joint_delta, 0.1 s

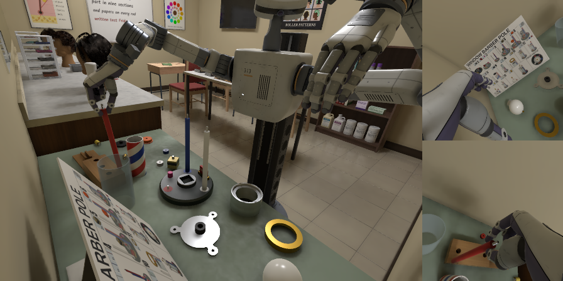R joints 116 32 -110 85 77 -75 75, 671 -189 256, 0 0 -100, 93 -37 0, 0, tips 11 37 123, 23 58 125, 7 45 62, -11 43 56, -22 42 51. L joints 110 68 -71 99 91 -91 20, 520 360 383, 0 0 -100, -98 20 0, 96, tips 15 12 123, 21 -106 124, 4 -106 125, -13 -107 122, -28 -104 102. Torso joints 574. Base. Camera 932 446 470, -69 -58 -44, -66 75 5

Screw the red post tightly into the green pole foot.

R511480507531519519482500t509524490i498476488m500500500r500500500l500500500
